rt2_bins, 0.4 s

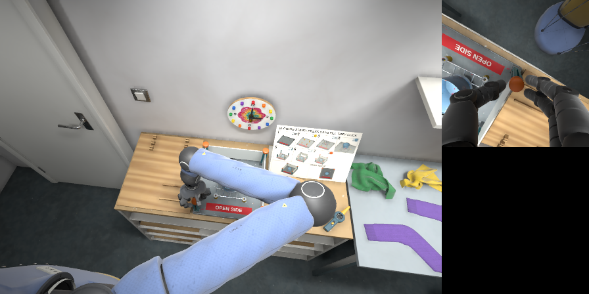R 535 -328 163, -1 2 -100, -43 90 2, 36, tips 0 -30 177, 15 29 178, -15 29 178. Base. Camera 131 -499 1312, 52 6 -85, 11 -99 0

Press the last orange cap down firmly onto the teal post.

0 124 137 141 128 128 128 193 128 128 128 128 128 128 128 128 128 128 128 128
